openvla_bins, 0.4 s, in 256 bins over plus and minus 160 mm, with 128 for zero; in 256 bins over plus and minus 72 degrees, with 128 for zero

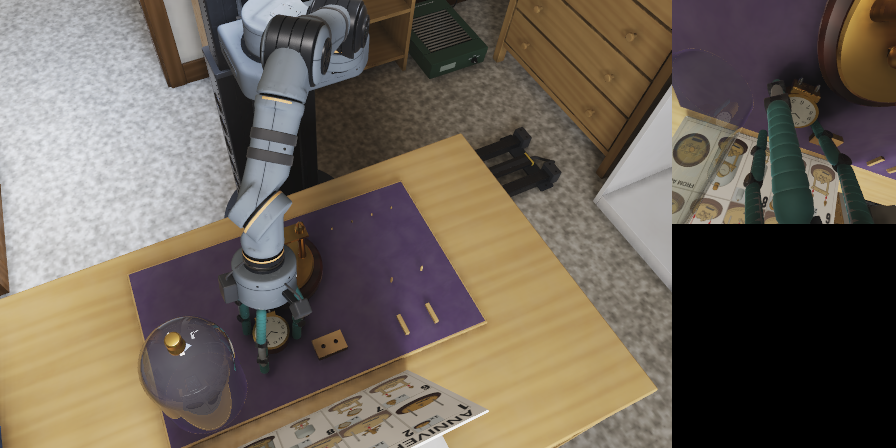R -117 209 983, -3 78 63, 7 -63 78, 88. Base. Camera 975, 0 -54 -84

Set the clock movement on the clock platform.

128 128 128 128 127 127 95 128 128 128
